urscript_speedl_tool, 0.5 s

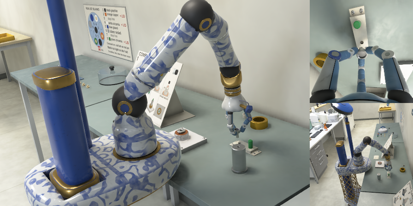R 237 645 1326, 6 100 4, -99 6 10, 23, tips 0 -18 146, 17 10 146, -17 10 146. Base. Camera 715, -4 35 93, 99 12 0

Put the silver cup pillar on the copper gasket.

speedl(in_tool([-0.087, 0.120, -0.073, 0.40, -0.41, 0.04]), a=5)
rq_move(240)
set_thumb([0.000, 0.000, 0.000])
set_index([0.000, 0.000, 0.000])
set_middle([0.000, 0.000, 0.000])
set_base([0.000, 0.000, 0.000])
